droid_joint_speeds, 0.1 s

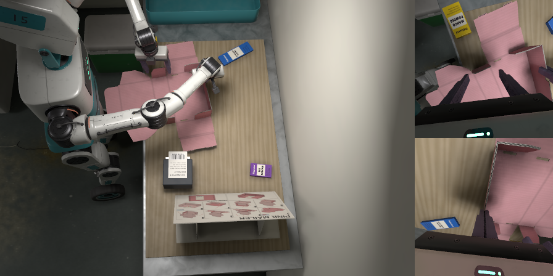R joints 92 2 -105 43 -63 70 126, 599 20 79, 0 31 -95, -100 0 0, 2. L joints 122 22 -127 116 -77 57 157, 404 95 99, 11 0 -99, 96 -25 10, 89. Torso joints 399. Base. Camera 381 -797 1616, 11 33 -94, 98 -20 4

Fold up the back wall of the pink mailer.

[-0.03, -0.02, 0.00, -0.06, 0.00, 0.00, -0.03, 1.00, -0.09, -0.15, -0.19, -0.07, -0.10, -0.23, 0.06, 0.31, -0.003, 0.000, 0.000, 0.00]
